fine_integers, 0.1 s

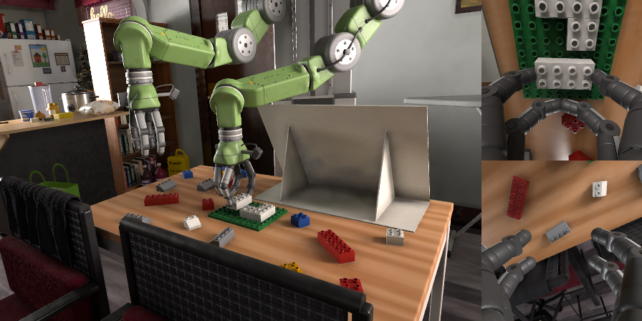R 363 -390 191, 0 0 -100, 76 65 0, 67, tips 19 -42 146, 18 41 147, -18 42 147, -18 -41 147. L 293 -200 42, 0 0 -100, 90 -44 0, 56, tips 18 39 146, 18 -34 146, -18 -5 139, -18 5 139. Base. Camera 1111 11 358, -94 -22 -25, -21 98 -6
36279,-38980,19117,13164,28514,-60,6714,1862,-4175,14647,1842,4139,14667,-1842,4154,14654,-1842,-4144,14654,29324,-20004,4212,26679,16549,-14,5635,1842,3866,14613,1842,-3368,14617,-1842,-507,13912,-1842,501,13915,0,0,0

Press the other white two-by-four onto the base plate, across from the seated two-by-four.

36293,-38956,19112,13163,28517,-63,6702,1862,-4114,14645,1842,4155,14671,-1842,4155,14668,-1842,-4143,14669,29317,-19904,4239,26677,16558,-17,4185,1843,-38,13244,1842,1876,12111,-1842,1462,12748,-1842,-1468,12750,-2,5,1
